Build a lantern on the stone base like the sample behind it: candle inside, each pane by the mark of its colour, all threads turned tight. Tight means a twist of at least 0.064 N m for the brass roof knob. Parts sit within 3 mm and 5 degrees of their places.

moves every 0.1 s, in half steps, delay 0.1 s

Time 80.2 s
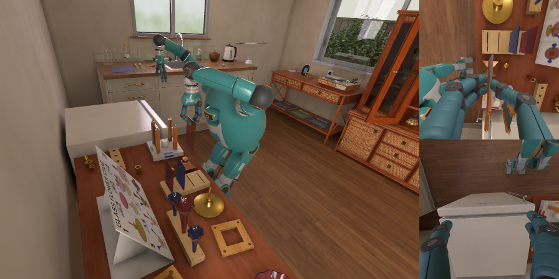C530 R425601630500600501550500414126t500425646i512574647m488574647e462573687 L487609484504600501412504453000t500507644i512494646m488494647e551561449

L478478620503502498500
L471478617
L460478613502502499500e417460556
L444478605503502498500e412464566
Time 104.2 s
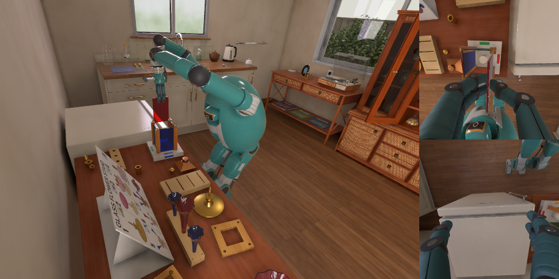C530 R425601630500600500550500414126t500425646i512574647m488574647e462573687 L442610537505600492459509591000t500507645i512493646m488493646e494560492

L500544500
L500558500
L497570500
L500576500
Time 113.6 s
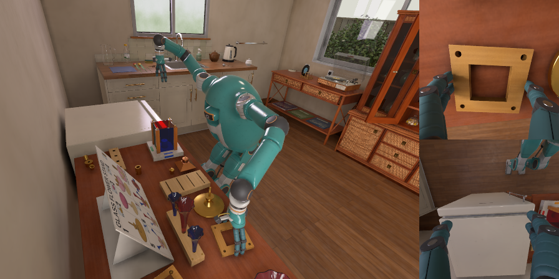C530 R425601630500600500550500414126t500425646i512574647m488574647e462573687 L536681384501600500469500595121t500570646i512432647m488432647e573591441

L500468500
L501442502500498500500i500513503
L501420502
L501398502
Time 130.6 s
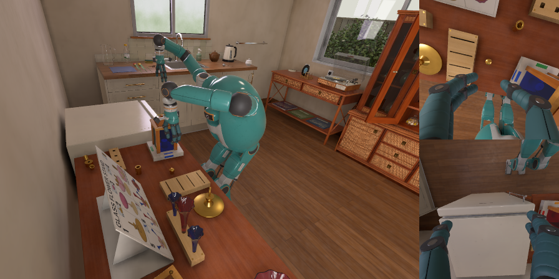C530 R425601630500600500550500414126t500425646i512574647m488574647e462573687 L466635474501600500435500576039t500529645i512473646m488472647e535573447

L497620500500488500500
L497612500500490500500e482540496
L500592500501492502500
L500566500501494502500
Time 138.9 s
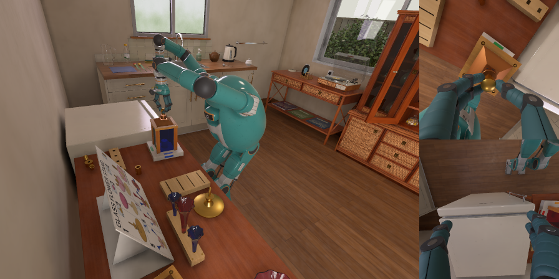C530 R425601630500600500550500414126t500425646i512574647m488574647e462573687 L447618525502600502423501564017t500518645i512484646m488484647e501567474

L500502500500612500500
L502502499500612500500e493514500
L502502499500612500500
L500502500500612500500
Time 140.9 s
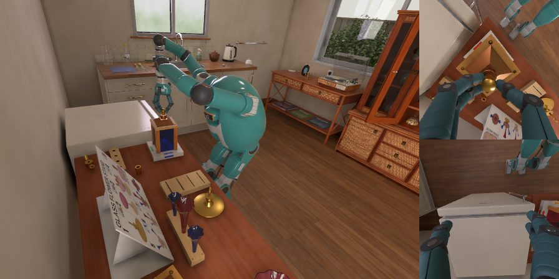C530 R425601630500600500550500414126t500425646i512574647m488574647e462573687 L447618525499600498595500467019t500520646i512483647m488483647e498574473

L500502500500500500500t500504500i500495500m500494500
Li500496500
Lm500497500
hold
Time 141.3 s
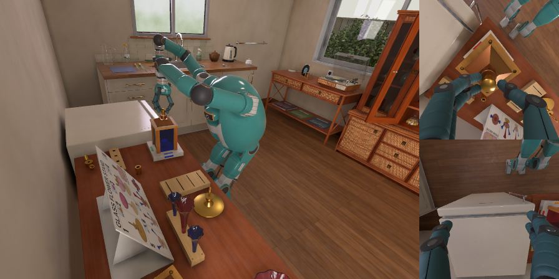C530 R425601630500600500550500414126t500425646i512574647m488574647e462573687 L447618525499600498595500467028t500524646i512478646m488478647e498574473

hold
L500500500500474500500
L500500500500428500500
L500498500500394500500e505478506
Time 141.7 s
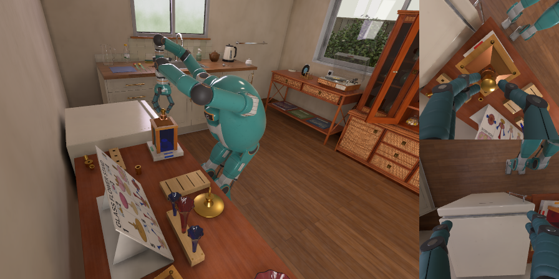C530 R425601630500600500550500414126t500425646i512574647m488574647e462573687 L447618525500600497598500481030t500524646i512477647m488477647e498574473

L498498501500382500500
L498500501500380500500
L500502500500382500500
L499500498498382501500e510478503
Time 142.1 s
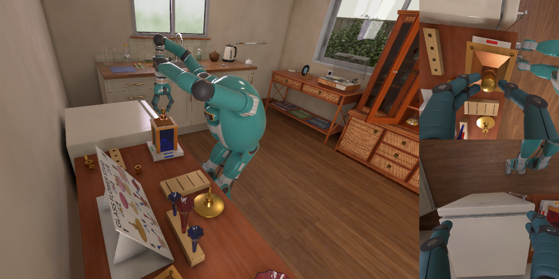C530 R425601630500600500550500414126t500425646i512574647m488574647e462573687 L447618525502600498571500570030t500524646i512477647m488477647e499569475

L498498501498382501500
L498498501500382500500
L498500501500382500500
L499500498500380500500e511476504
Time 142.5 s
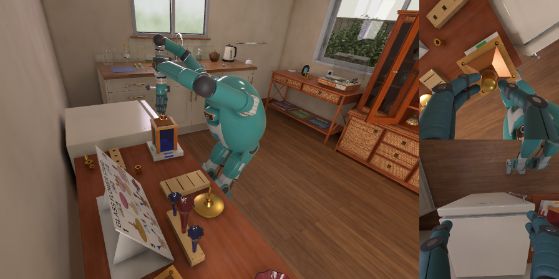C530 R425601630500600500550500414126t500425646i512574647m488574647e462573687 L447618525503600499503500600030t500524646i512477647m488477647e501566476

L500500500498380501500
L500500500498382501500
L500500500500382500500e515472506
L500500497501382502500
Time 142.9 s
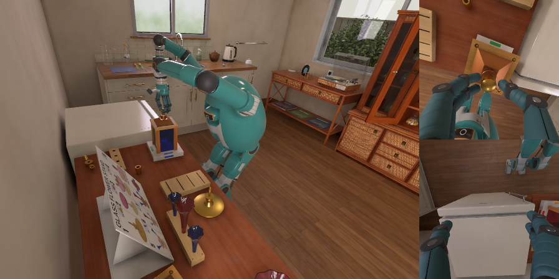C530 R425601630500600500550500414126t500425646i512574647m488574647e462573687 L447618525502600501425501566030t500524646i512477647m488477647e503561477

L502500499500382500500
L500500500500382500500
L500500500500382500500
L500500500500382500500e515468516
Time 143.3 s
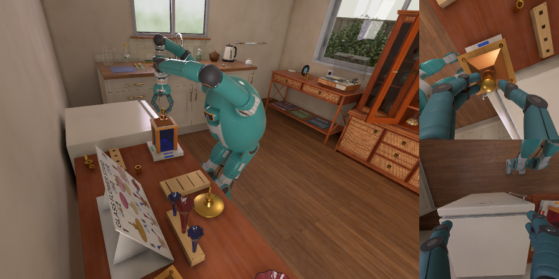C530 R425601630500600500550500414126t500425646i512574647m488574647e462573687 L447618525500600502403500474030t500524646i512477647m488477647e507554478

L503500500500380500500
L501498502500380500500
L501500502500382500500
L500500500500408500500
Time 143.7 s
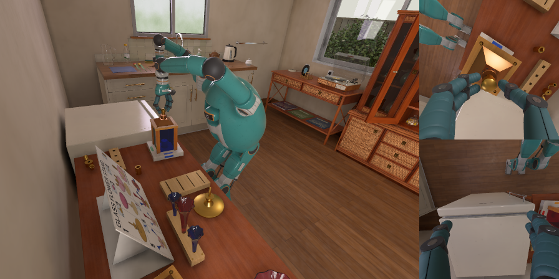C530 R425601630500600500550500414126t500425646i512574647m488574647e462573687 L447618525498600501449500414030t500524646i512477647m488477647e509549482

L500500500500454500500
hold
hold
hold
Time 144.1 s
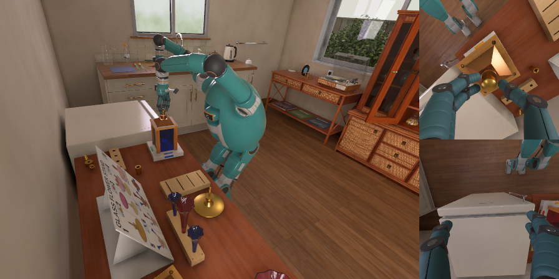C530 R425601630500600500550500414126t500425646i512574647m488574647e462573687 L447618525498600500477500403030t500524646i512477647m488477647e510546484

Lt500494500i500505500m500506500
hold
Lt500494500i500505500m500506500
Lt500499500i500505500m500506500
Li500505500m500506500
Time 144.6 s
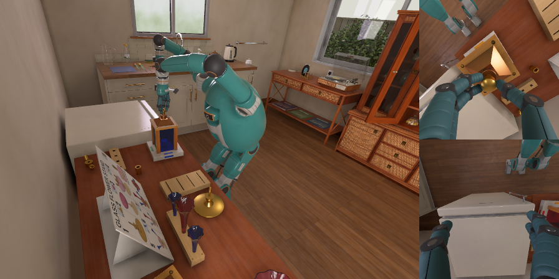C530 R425601630500600500550500414126t500425646i512574647m488574647e462573687 L447618525498600500477500403021t500520646i512482647m488483647e510546484

Lt500495498i500502499m500503499
Lt500488496i500505498m500505497
Lt500482493i500508496m500509495
L500500500500526500500t500483493i500510496m500511495
L500500500500572500500i500511496m500512496e493514488
L499500498500606500500t500485494
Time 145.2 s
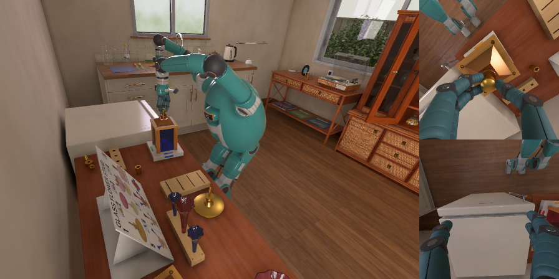C530 R425601630500600500550500414126t500425646i512574647m488574647e462573687 L447618525498600501463500407017t500518645i512483646m488484646e509547483

L499500498500616500500
L500500500500618500500
L500500500500618500500e488528487
L500500500500620500500
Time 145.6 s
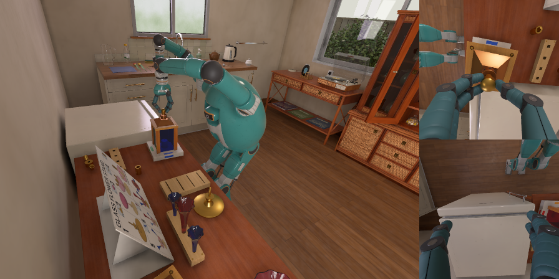C530 R425601630500600500550500414126t500425646i512574647m488574647e462573687 L447618525500600502406501466017t500518645i512483646m488484647e507554478

L500500500500620500500
L500500500500618500500
L500500500500618500500e488522494
L500500500500618500500
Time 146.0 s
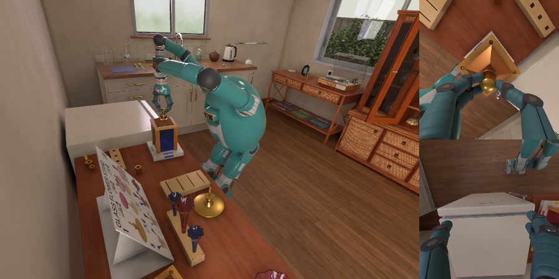C530 R425601630500600500550500414126t500425646i512574647m488574647e462573687 L447618525502600502409501541017t500518645i512483646m488484647e504559477

L498500501500618500500
L500502500500620500500e491522494
L500500500500620500500
L503500500500618500500
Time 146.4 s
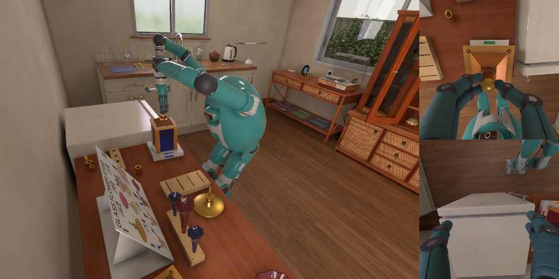C530 R425601630500600500550500414126t500425646i512574647m488574647e462573687 L447618525503600500473501596017t500518645i512483646m488484647e502564476

L502502499502618499500
L500502500502618499500e493516498
L500500500500618500500
L502500499500620500500
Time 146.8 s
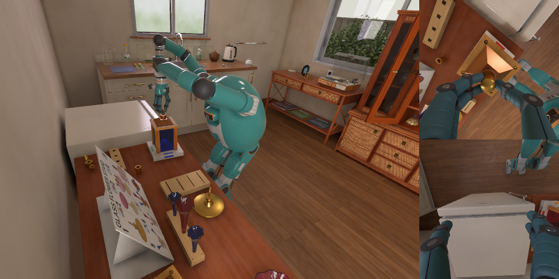C530 R425601630500600500550500414126t500425646i512574647m488574647e462573687 L447618525502600498565500576017t500518645i512483646m488484647e500569475

L502502499502620499500
L502502499502618499500e495516496
L502502499500618500500
L499500498500592500500
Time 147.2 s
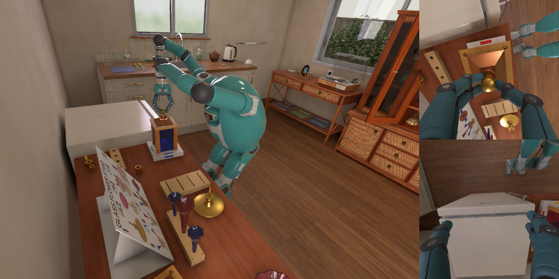C530 R425601630500600500550500414126t500425646i512574647m488574647e462573687 L448618525500600498600500499017t500518645i512483646m488484647e499573473

L499500498499546498500
hold
L500500500500502500500
hold
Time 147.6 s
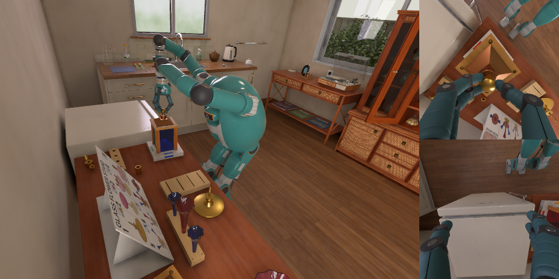C530 R425601630500600500550500414126t500425646i512574647m488574647e462573687 L447618525500600497595499468017t500518645i512483646m488484647e498574473

hold
Lt500492497i500506498m500506498
Lt500501500i500501500m500501500
Lt500502500i500498500m500498500
Lt500502500i500497500m500497500
L500502500t500503500i500496500m500496500
Lt500503500i500496500m500496500
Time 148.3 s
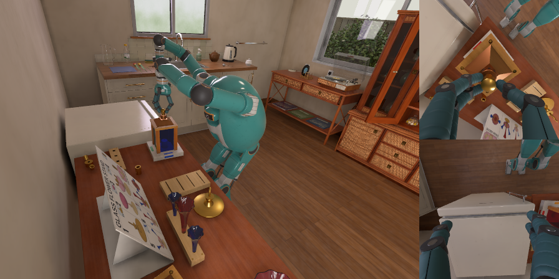C530 R425601630500600500550500414126t500425646i512574647m488574647e462573687 L447618525500600497595500467022t500520646i512480646m488482647e498574473

Lm500496500
Li500499500
Lt500501500
hold
L500500500500474500500
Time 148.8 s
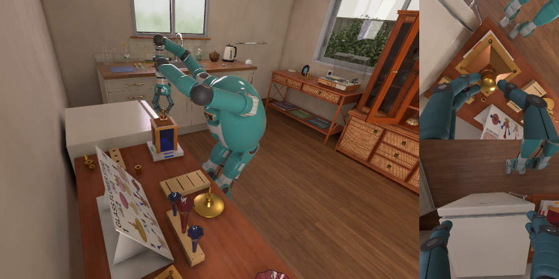C530 R425601630500600500550500414126t500425646i512574647m488574647e462573687 L447618525500600497595500467029t500524646i512477646m488477647e498574473

L500500500500428500500
L498498501500394500500
L498498501500382500500e506478505
L500500503500380500500
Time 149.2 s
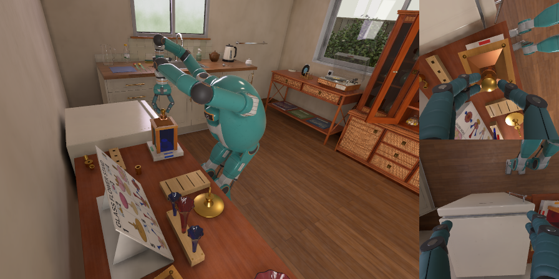C530 R425601630500600500550500414126t500425646i512574647m488574647e462573687 L447618525501600498597499523029t500524646i512477646m488477647e498573474

L500500500498382501500
L500500500498382501500
L498500501500382500500e511474504
L498500501500380500500
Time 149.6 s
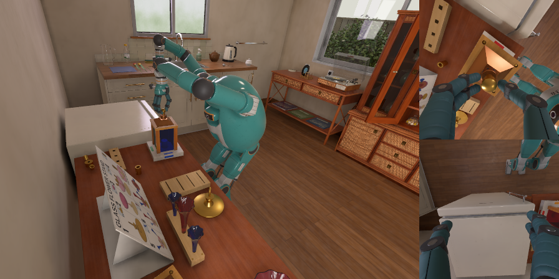C530 R425601630500600500550500414126t500425646i512574647m488574647e462573687 L447618525503600498545500589029t500524646i512477646m488477647e500568475

L499498498498380501500
L499500498498382501500
L500500500500382500500
L500500500501382502500e512476503
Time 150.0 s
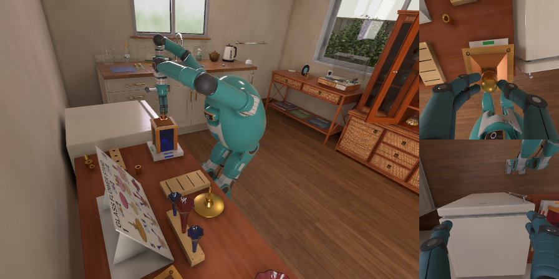C530 R425601630500600500550500414126t500425646i512574647m488574647e462573687 L447618525503600500460501592029t500524646i512477646m488477647e502563476

L499500498500382500500
L500500500500382500500
L500500500500380500500e514472509
L502500499498380501500
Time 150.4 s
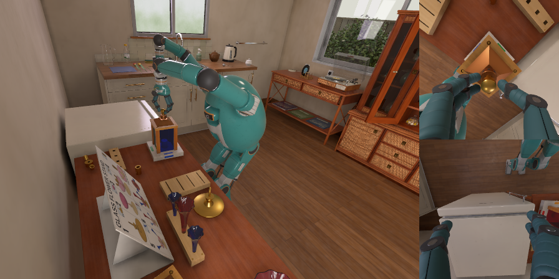C530 R425601630500600500550500414126t500425646i512574647m488574647e462573687 L447618525501600502404501528029t500524646i512477646m488477647e504559477

L502500499498382501500
L501498502500382500500
L501498502500382500500e513468518
L500500500500382500500
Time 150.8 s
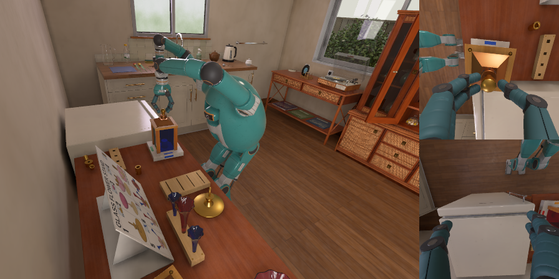C530 R425601630500600500550500414126t500425646i512574647m488574647e462573687 L447618525499600501424500436029t500524646i512477646m488477647e508551480

L500500500500382500500
L501502502500408500500
L501500502500454500500
hold
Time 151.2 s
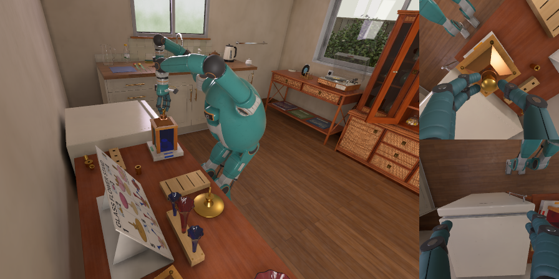C530 R425601630500600500550500414126t500425646i512574647m488574647e462573687 L447618525498600500475500403029t500524646i512477646m488477647e509547483

hold
L499500498500500500500
Lt500495500i500505500m500505500
L500500500
Lt500495500i500505500m500505500
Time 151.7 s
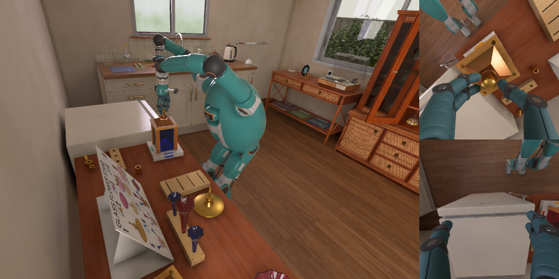C530 R425601630500600500550500414126t500425646i512574647m488574647e462573687 L447618525498600500478500403028t500523646i512478646m488478647e510546484

Li500505500m500505500
Lt500500499i500505500m500505500
Lt500498500i500501500m500501500
Lt500492497i500504498m500504498
Lt500485495i500507497m500507497
Lt500483493i500511495m500511495
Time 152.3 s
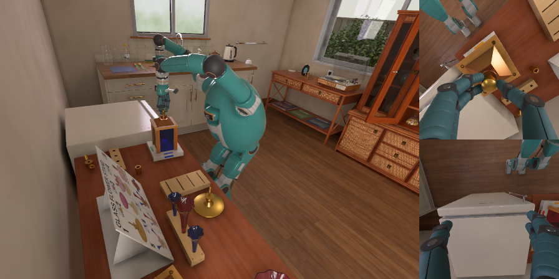C530 R425601630500600500550500414126t500425646i512574647m488574647e462573687 L447618525498600500477500403018t500519645i512483647m488483647e510546484

Li500511496
L500498500500526500500i500512496m500511496e502500499
L500498500500572500500
L500498500500606500500
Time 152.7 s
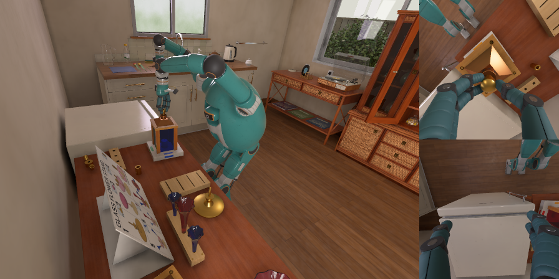C530 R425601630500600500550500414126t500425646i512574647m488574647e462573687 L447618525499600500464500407017t500518645i512483646m488484646e509546484

L499500498500618500500t500485494
L499500498500618500500
L500500500500618500500e488526487
L498500501500618500500
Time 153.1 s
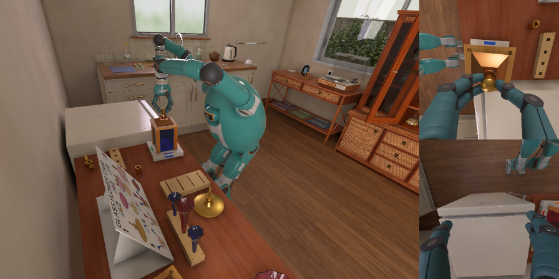C530 R425601630500600500550500414126t500425646i512574647m488574647e462573687 L447618525500600502403500477017t500518645i512483646m488484646e506554478

L500500500500620500500
L500500500500620500500
L500500500502618499500e488524494
L500500500502618499500
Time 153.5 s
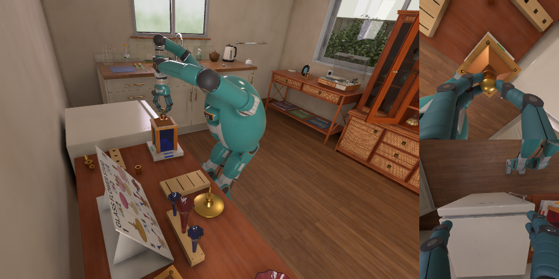C530 R425601630500600500550500414126t500425646i512574647m488574647e462573687 L447618525502600501420501560017t500518645i512483646m488484646e503560476

L500500500500618500500
L500500500500618500500
L500500500500620500500e489520498
L500500500500620500500
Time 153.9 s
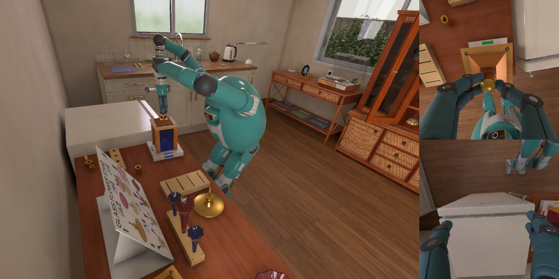C530 R425601630500600500550500414126t500425646i512574647m488574647e462573687 L447618525503600500483501599017t500518645i512483646m488484646e501565475

L503500500500618500500
L503500500500618500500e492516499
L500500500502620499500
L502500499502620499500
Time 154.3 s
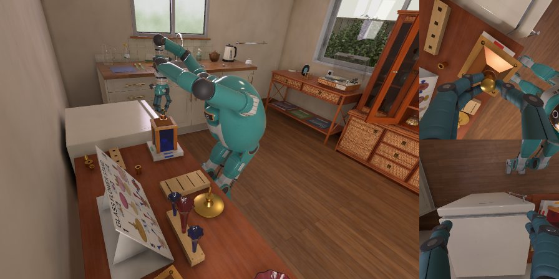C530 R425601630500600500550500414126t500425646i512574647m488574647e462573687 L447618525502600498565501576017t500518645i512483646m488484646e500568475

L502500499500618500500e495516496
L502500499500618500500
L502500499500618500500
L500500500500592500500
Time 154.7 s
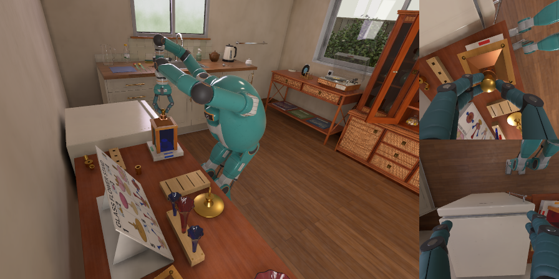C530 R425601630500600500550500414126t500425646i512574647m488574647e462573687 L448619525500600498599500488017t500518645i512483646m488484646e498574473

L500500500499546498500
L500500500
hold
L500500500500500500500
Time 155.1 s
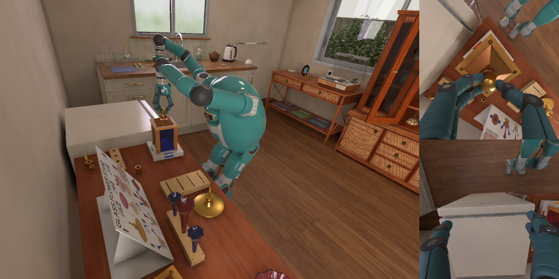C530 R425601630500600500550500414126t500425646i512574647m488574647e462573687 L447619525500600497595500468018t500519645i512483646m488484646e498575473

Lt500492497i500506498m500506498
Lt500501500i500501500m500501500
Lt500502500i500498500m500498500
Lt500502500i500497500m500497500
Lt500503500i500496500m500496500
Lt500503500i500496500m500496500
hold
Lm500497500
Li500499500
hold
L500500500500474500500
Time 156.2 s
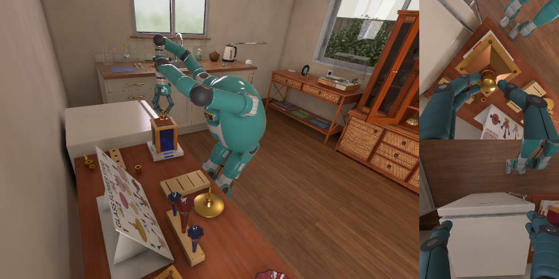C530 R425601630500600500550500414126t500425646i512574647m488574647e462573687 L447619525500600497595499468029t500523645i512478647m488477647e498575473

L500500500500430500500e504484505
L498500501500398500500
L498498501500386500500
L500500500500384500500t500501500
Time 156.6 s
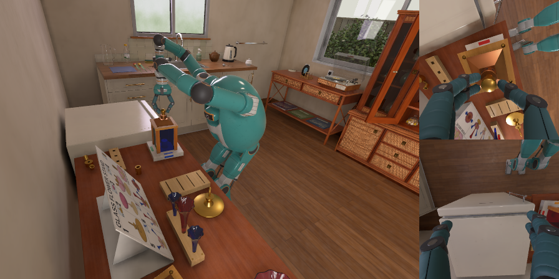C530 R425601630500600500550500414126t500425646i512574647m488574647e462573687 L447619525502600498595499532029t500523645i512477647m488477647e498572474

L500500500498384501500e506478505
L500500500498384501500
L497498500498384501500
L497500500500384500500e508480504
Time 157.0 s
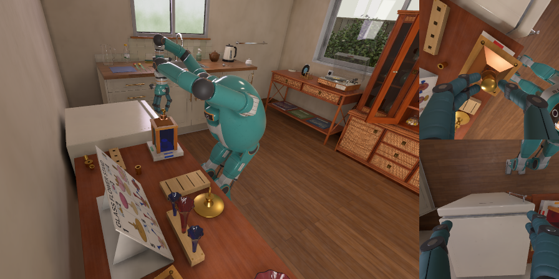C530 R425601630500600500550500414126t500425646i512574647m488574647e462573687 L447619525503600498548500588030t500524646i512477647m488477647e500568475

L498500501501384502500
L500500500498386501500
L500500500500386500500
L499500498500384500500e512476503
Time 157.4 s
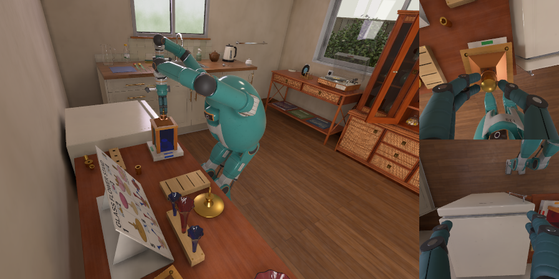C530 R425601630500600500550500414126t500425646i512574647m488574647e462573687 L447619525503600500456501590030t500524646i512477647m488477647e502564476

L500500497500384500500
L500498500498384501500
L500500500498384501500e512474509
L500500500500386500500
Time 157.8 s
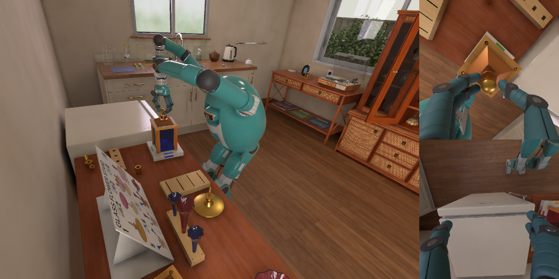C530 R425601630500600500550500414126t500425646i512574647m488574647e462573687 L447619525501600501407501536030t500524646i512477647m488477647e504560476

L502500499500386500500
L502500499500384500500e515468514
L500500500500384500500
L501500502500384500500
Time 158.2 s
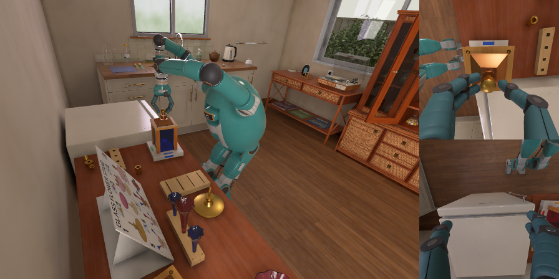C530 R425601630500600500550500414126t500425646i512574647m488574647e462573687 L447619525499600502417500444030t500524646i512477647m488477647e508552480

L501500502500384500500
L501500502500386500500
L501500502500386500500e512466529
L501500502500410500500
